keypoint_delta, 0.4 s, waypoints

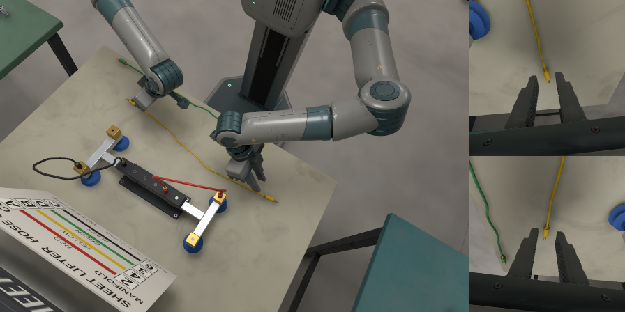R -203 874 541, -39 88 26, -57 -1 -82, 28. L 171 872 273, 42 88 -23, 46 1 89, 28. Base. Camera 949, 10 92 38, 99 -11 0

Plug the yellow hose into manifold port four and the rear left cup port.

R462562525495496504496497503 L537563476506497497505498498 B500500500
